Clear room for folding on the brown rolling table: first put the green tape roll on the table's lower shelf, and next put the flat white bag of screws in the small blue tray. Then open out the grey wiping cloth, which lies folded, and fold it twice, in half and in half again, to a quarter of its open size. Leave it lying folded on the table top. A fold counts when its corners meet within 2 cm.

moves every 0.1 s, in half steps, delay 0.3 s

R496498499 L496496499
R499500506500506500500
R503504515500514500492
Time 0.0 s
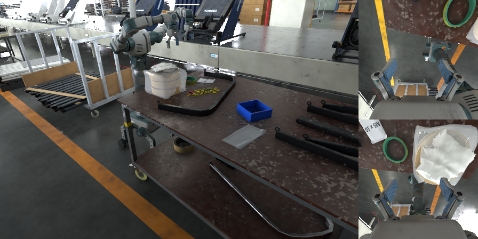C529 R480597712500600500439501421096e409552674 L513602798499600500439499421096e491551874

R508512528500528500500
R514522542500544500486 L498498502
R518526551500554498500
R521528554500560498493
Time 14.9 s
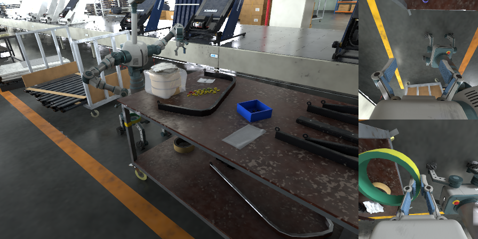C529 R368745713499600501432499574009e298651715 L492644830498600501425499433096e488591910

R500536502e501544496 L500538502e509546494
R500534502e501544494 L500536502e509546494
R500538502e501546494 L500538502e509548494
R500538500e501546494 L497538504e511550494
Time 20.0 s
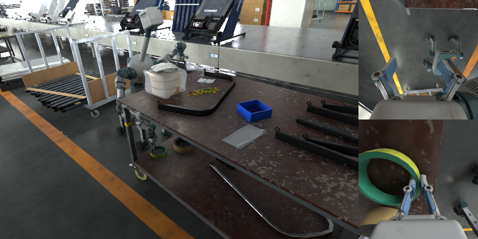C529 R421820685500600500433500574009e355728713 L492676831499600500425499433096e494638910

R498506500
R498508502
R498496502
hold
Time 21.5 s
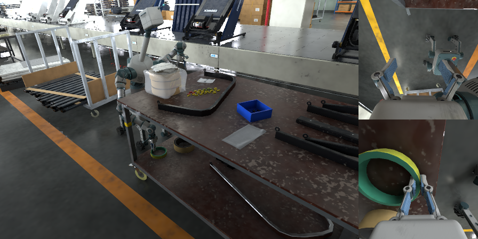C529 R421821685500600500433500574010e357728713 L492676831499600500425499433096e494638910

R489426506
R470422514
R448422526
R429426538
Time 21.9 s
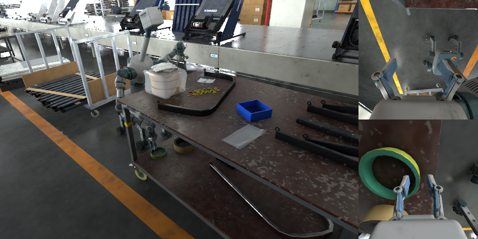C529 R421812686500600499433500574043e350724710 L492676831499600500425499433096e494638910

R418428542
R413430545
R411430545
R411430545
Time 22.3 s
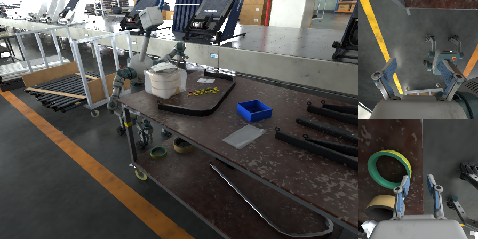C529 R411798691500600499433501574043e336718707 L492676831499600500425499433096e494638910

R413428545504500501500
R412430547
R413430545
R422436539
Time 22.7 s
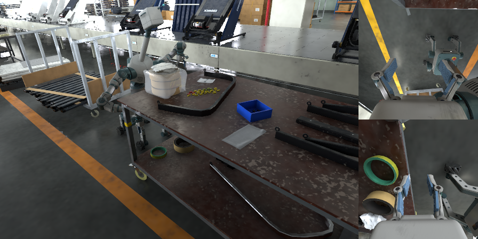C529 R393783701500600498433501574043e315707707 L492676831499600500425499433096e494638910

R442452531
R463470521
R482486508
hold
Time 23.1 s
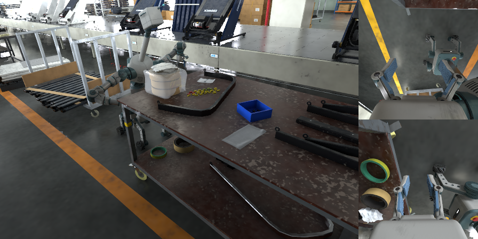C529 R375768710500600499432501574043e299689711 L492676831499600500425499433096e494638909

hold
hold
R500494500 L498494502
R500484500e502496502 L497484504e492478500
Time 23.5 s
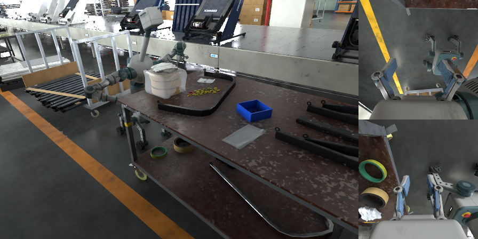C529 R370765713500600500432500574043e295683713 L492676831499600500425499433096e494638909

R500470498498500498500e499488506 L497470504498500498500e485456505
R500456498e496480509 L497456505e480438506
R500448500498500500500e498476510 L497448505e479428504
R500444500e498472508 L498444502498500500500e477424501
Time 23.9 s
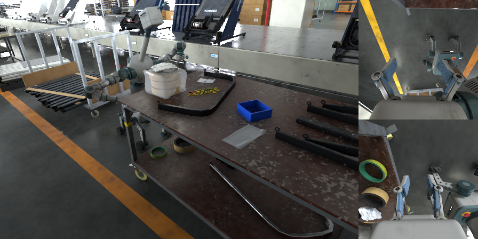C529 R371763713500600500432500574043e295683713 L492675831499600500425499433096e494636910

R500450502e498474508 L500450502e482430500
R500454502e498474508 L500454502e486434499
R500456502e500476508 L500456502e488436498
R498458502e500476508 L500458502e489438496
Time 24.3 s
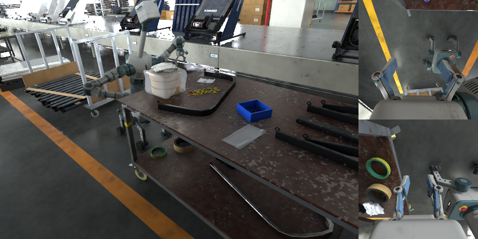C529 R371753712501600499432502574043e293676715 L491664831500600499425500433096e488622911

R498458502e500476508 L500460502e491440496
R500458502e500474508 L500456502500500500500e491440494
R500458502e500474508 L500456500e491440494
R498458502e500476508 L500458500e493442492
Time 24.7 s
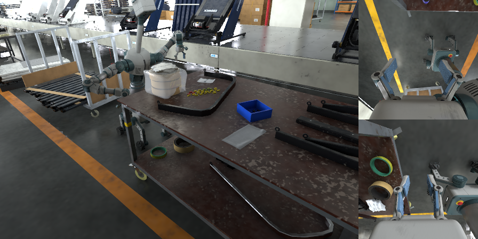C529 R371743712501600499433502574043e293670717 L491655832500600499425499433096e485608912

R498460502e502478509 L500460500500500500500e493444492
R497464504e502480509 L500464500e495446493
R499474504502500500500e504484509 L500476500502500500500e500450492
Re505496505 L500488500e504470491
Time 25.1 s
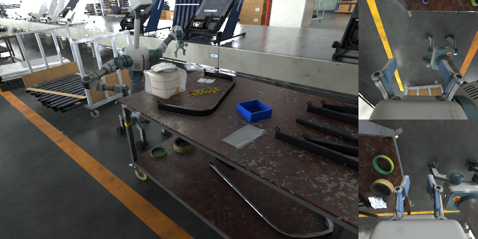C529 R371733712501600499433501574043e292662719 L492645831500600499425500433096e482593911

R498498502 Le503490495
R498498502500500502500
R500494500 L500496502
hold
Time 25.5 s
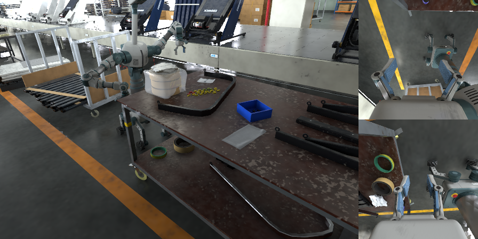C529 R370730713501600500433500574043e292659721 L492641831500600500425500433096e482586910

hold
L500496502
L503496505498498502500
L506494509496496501500
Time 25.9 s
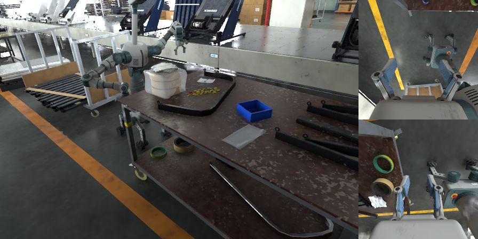C529 R370730713500600500433500574043e292660721 L492641831500600500425500433096e482587911

L510494512496494501500e498508512
L515492515494492501500e495510515
L519492518492490500500e496518520
L522494521491488502500e499526524
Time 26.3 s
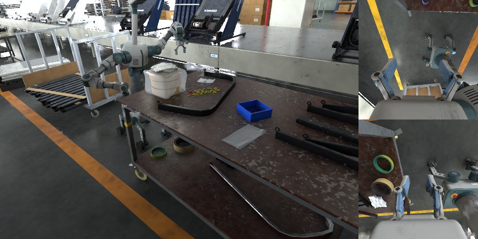C529 R370730713500600500433500574043e292660721 L493641832499600499426498432096e483588912

L524496523489486502500e499532526
L526498524487484503500e500538529
L526500524487484503500
L526502524487486505500
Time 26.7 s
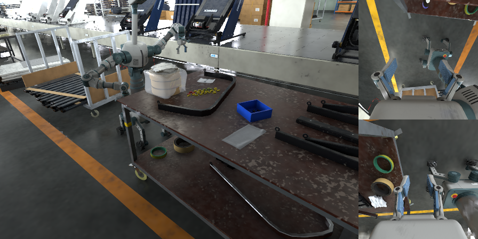C529 R370730713500600500433500574043e292660721 L497640835498600493432493427096e482593917

L526506520486486507500e510558520
L526510514486488507500e516562513
L525514507488490508500e519560508
L522516501488492508500e525562497
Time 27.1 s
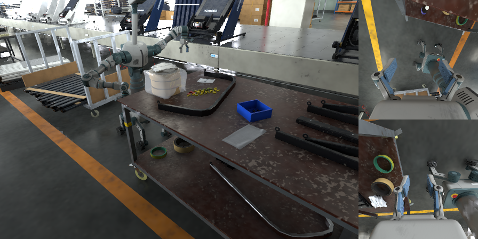C529 R371730713500600500433500574043e292660721 L504641840495598481442482421096e482607925

L520516492488494510500e531568490
L518516481490496508500e534564483
L516516473492500507500e541558470
L512512464493502505500e545552462
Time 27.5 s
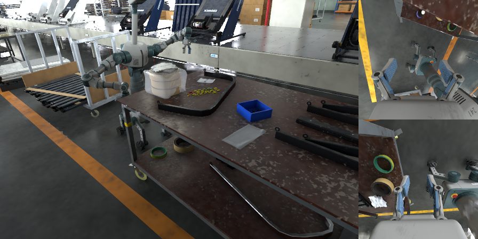C529 R371729713500600500433500574043e292660721 L509644840491595472448471419096e485616927

L509506457495504503500
L508502453498506502500e546534446
Re504500499 L505498448500506500500e543520442
Re502504498 L501492445503508496500e541506439
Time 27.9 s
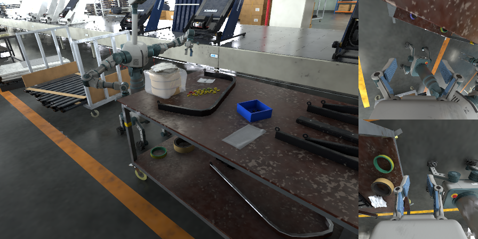C529 R371730713500600500433500574043e292660721 L513648833485592465451462422096e494630919

L502484443506508493500e543494433
L501478445506508491500e536484436
L500474451506506489500e529474441
L499470457509504486500e524466446
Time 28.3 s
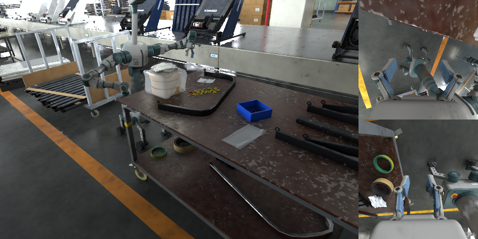C529 R371730713500600500433500574043e293660721 L514648823483593466447463424096e501633910

R498498502 L500470461510504484500e519462449
Re502506500 L501468465510502484500e512458453
L502466472510500484500e506456460
L501466478508500483500e504456462
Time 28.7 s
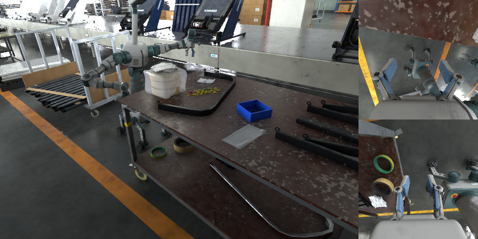C529 R371729713500600500433500574043e292659721 L514642811491596474440474424096e508625894

L502466482508500483500e501458467
L503468486507498485500e498458473
L502472490507496487500e496464479
L502474492505498487500e496468481
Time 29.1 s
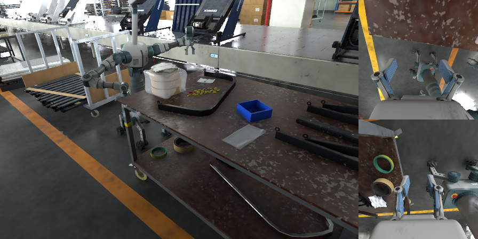C529 R370730713500600500433500574043e292660721 L515637805502598480437486424096e509618888

L501478496504498489500e497478485
L502482498504498493500e496480489
L502488498e498488489
L500492500500500498500
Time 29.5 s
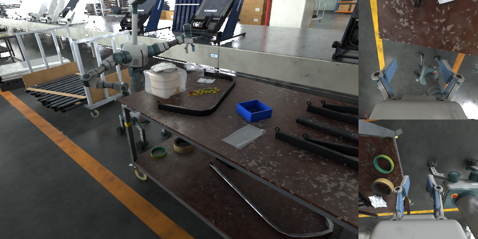C529 R370730713500600500433500574043e292659721 L516631802512598485438496422096e508610884

hold
hold
hold
hold
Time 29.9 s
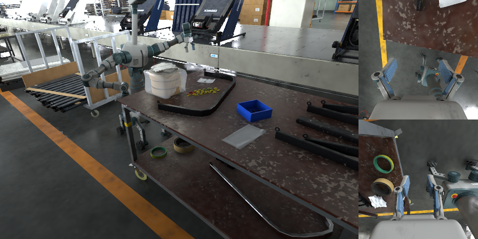C529 R370730713500600500433500574043e292660721 L516629802516598487438500421096e507607883

hold
L497496504
L497494505
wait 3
R498482498500492500500 L507504487500498498500
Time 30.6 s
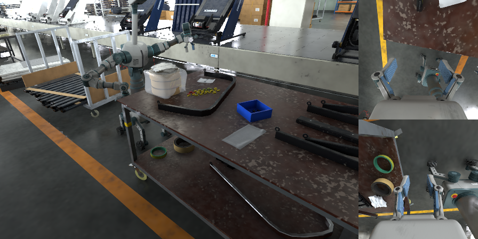C529 R370730713500600500433500574043e292660721 L516628802516598487438500421096e507607883

R495464493500480500500 L517510469498496498489
R493438484500466498500 L530518445497492495500
R492418478500454498500 L540524425495490493483
R491406476500448500500 L545530411496488491500e505492426
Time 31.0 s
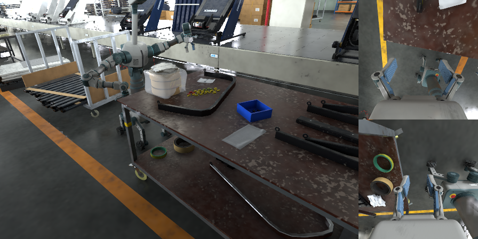C529 R370727712500600500429500571043e292659721 L517629800517598487439501421096e507607882

R489400475500444500500 L548532406496488491490
R489396475500444500500 L551532404494488491500
R490396478500444500500 L551534404494486491495
R495394485502446500500 L552536407494486491500
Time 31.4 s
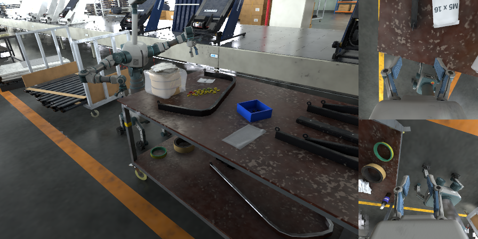C529 R369710708501600500409501542043e289650720 L526635783522597487445501416075e508606870

R498390491502450502500 L550538406492488490500e487514407
R502386498500454502500 L550540408492488488500e480516402
R505386503500456500500 L549538414494488489500e474522399
R509402508500462500500e543502472 L539534431496492491500
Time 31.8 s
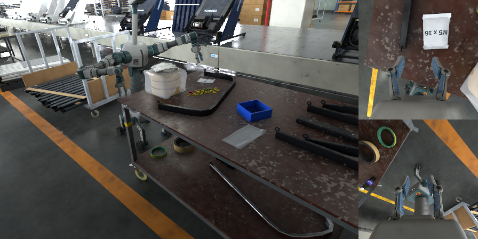C529 R367687703501600500400501502043e288643720 L537643762529595486454501411065e508608850

R512418511500468502500e543486472 L529522449495494493500
R516424512500472502494e536470475 L522514462495494495500
R525428516500472500500e537452477 L515510477497496495500
R535432518500472500500e541444478 L509504488
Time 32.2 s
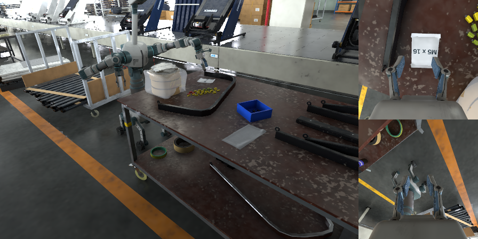C529 R368665704501600500404501472043e294643716 L546652744535593486460501408065e502611830

R539432520500474500494e541442480 L505502497
R546426524500472500500e551436480
R552422527500468500500e559432484 L500498502e494506491
R544436524498474500500e549444492 L499496504498498500500
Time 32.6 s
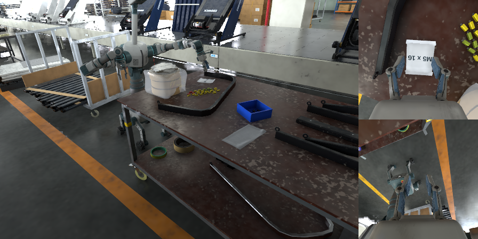C529 R375649707500600500414500450031e304630710 L549654738537592485463500407065e498614821

R527458518498484498500e531464496
R512480509500492498500
R504490503500496500497
R500496502500500500500
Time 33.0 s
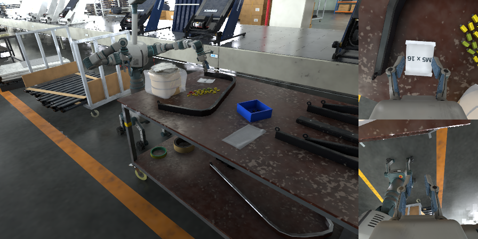C529 R384636712500600500424500434031e313618708 L549654738538591485463500407065e499614821

hold
hold
hold
hold
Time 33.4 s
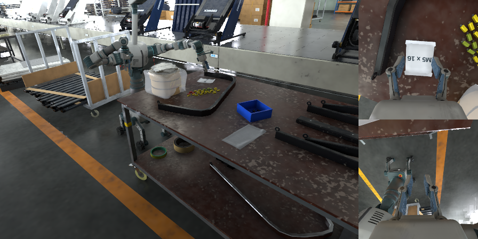C529 R385636712500600500425500433028e314617708 L549654738538591485463500407065e499614821

hold
R499496504
R501496504
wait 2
R499496504
hold
L495508505
L493522505500502500500
L489536504
L485546503
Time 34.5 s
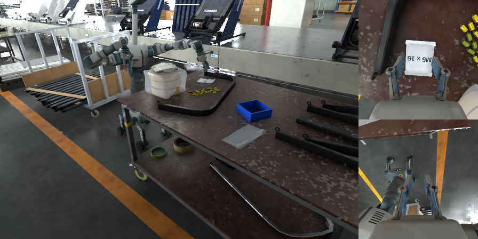C529 R385636712500600500425500434028e314617708 L549654738538591485463500407065e499614822

L485552503500502500500
L485550503e506524501
L487540503e502518500
L491528504e500516498
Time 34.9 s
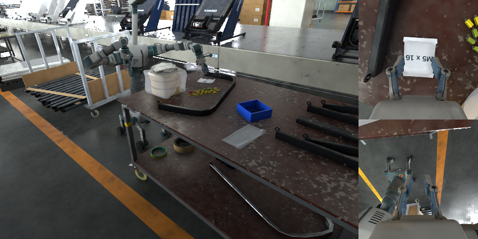C529 R385636712500600500425500434028e314617708 L546664738538591485462500407065e502619824

L495512503e497510493
hold
hold
hold
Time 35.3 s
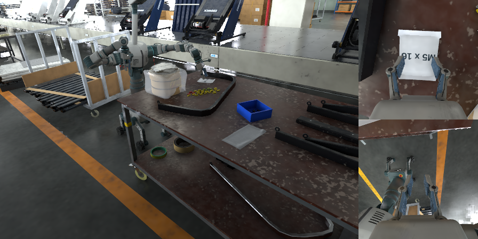C529 R385636712500600500425500434028e314618708 L544672739538591485462500408065e503621826

hold
L502500502
L502504502
L502504502
L502504502
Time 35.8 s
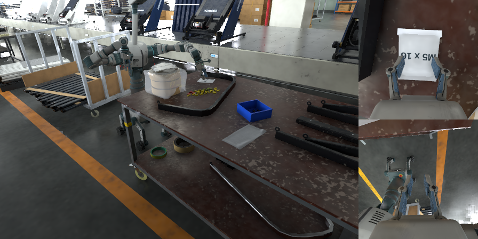C529 R385636712500600500425500434028e314617708 L544672738537591484462500408065e502621825

L502504502
L502504502
L504504503
L502504502
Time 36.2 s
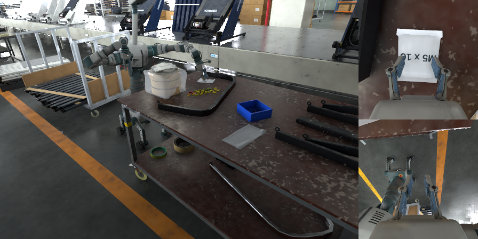C529 R385636712500600500425500434028e314617708 L544673738537591485462500408065e502622825

hold
hold
L499496504
hold
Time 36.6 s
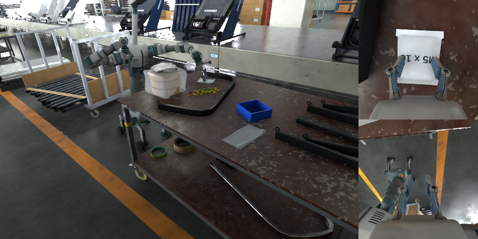C529 R385636712500600500425500434028e314617708 L545675738537591485462500408065e502623825

hold
hold
hold
hold
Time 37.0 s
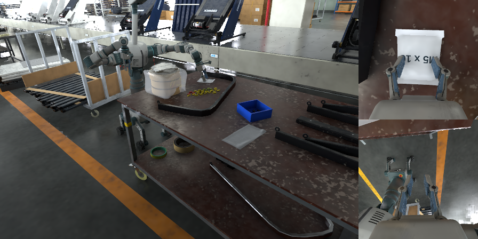C529 R385636712500600500425500434028e314617708 L545675738537591485462500408065e502623825

hold
L502500502
L504504503
L502506502
